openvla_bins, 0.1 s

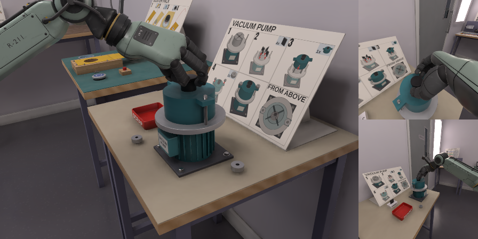R 16 -98 654, 43 50 75, 82 13 -56, 46, tips 19 24 149, 31 89 150, 8 89 150, -13 49 80. Base. Camera 405, -6 -90 -44

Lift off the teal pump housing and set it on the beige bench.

128 130 129 128 128 128 102 128 128 128 128 128 128 128 128 128 128 128 128 128 128 128
